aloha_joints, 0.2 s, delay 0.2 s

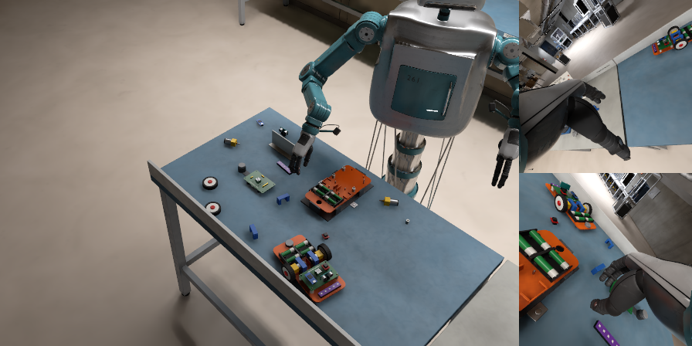R joints 3 40 -13 115 13 -74 45, 435 -347 91, 3 -1 -100, 95 -31 3, 39, tips 15 20 124, 24 74 125, 6 74 125. L joints 44 38 -15 122 41 -110 32, 467 279 327, 0 0 -100, -100 0 0, 96, tips 15 12 123, 21 -106 124, 4 -106 125. Torso joints 431. Base. Camera 1770 42 1389, -67 -28 -69, -38 92 0
[0.775, 0.672, -0.262, 2.129, 0.721, -1.919, 0.564, 1.00, 0.015, 0.012, 0.123, 0.021, -0.106, 0.124, 0.004, -0.106, 0.125, 0.060, 0.698, -0.219, 2.008, 0.227, -1.289, 0.782, 0.41, 0.015, 0.020, 0.124, 0.024, 0.074, 0.125, 0.006, 0.074, 0.125, 0.431, 0.000, 0.000, 0.000]

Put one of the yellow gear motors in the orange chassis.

[0.775, 0.672, -0.263, 2.129, 0.720, -1.920, 0.564, 1.00, 0.015, 0.012, 0.123, 0.021, -0.106, 0.124, 0.004, -0.106, 0.125, -0.212, 0.936, 0.024, 1.926, 0.522, -0.967, 0.627, 0.41, 0.015, 0.020, 0.125, 0.024, 0.074, 0.125, 0.006, 0.074, 0.126, 0.431, 0.000, 0.000, 0.000]
